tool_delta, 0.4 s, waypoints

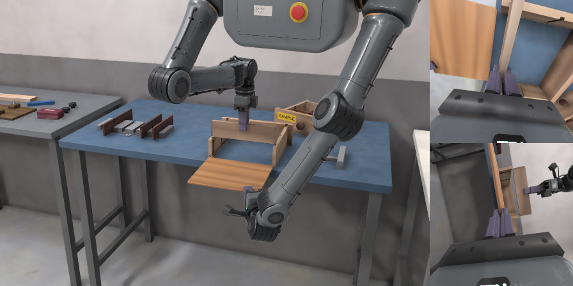R 100 645 1214, -12 -1 99, 0 -100 -1, 5. L 99 521 1469, 0 100 0, 32 0 95, 11. Base. Camera 654, 0 37 93, 100 1 0

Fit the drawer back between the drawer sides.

R500501500499500500495 L500500501500494499489 B500500500
